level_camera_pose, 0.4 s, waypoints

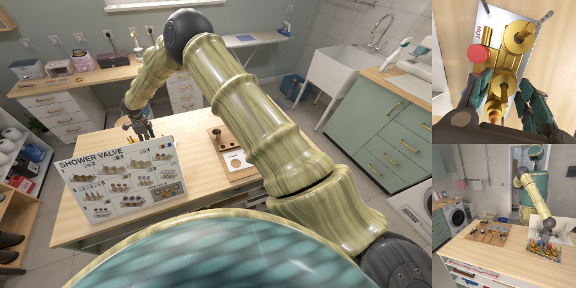R -375 684 598, 1 100 1, -7 -1 100, 56. Base. Head -16 50. Camera 1615, 0 77 64, 100 0 0
R406671399501600501493499600056 B500500500 E500500

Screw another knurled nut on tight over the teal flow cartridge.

R406671399500600501450500587056
